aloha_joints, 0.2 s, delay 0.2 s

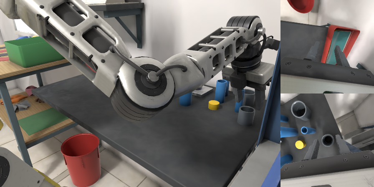R joints -2 48 29 84 41 -83 6, 378 -620 69, 32 -19 -93, -51 -86 0, 49. L joints 100 29 -125 94 -111 42 -30, 549 111 106, 44 -15 -88, 83 -29 47, 45. Torso joints 403. Base. Camera -212 -583 335, 82 41 -41, 43 -90 -4
[1.744, 0.504, -2.176, 1.646, -1.929, 0.728, -0.525, 0.41, -0.039, 0.840, 0.500, 1.463, 0.719, -1.445, 0.112, 0.44, 0.403, 0.000, 0.000, 0.000]

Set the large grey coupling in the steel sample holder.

[1.744, 0.504, -2.176, 1.647, -1.930, 0.728, -0.525, 0.41, -0.038, 0.810, 0.472, 1.416, 0.698, -1.380, 0.095, 0.44, 0.403, 0.000, 0.000, 0.000]
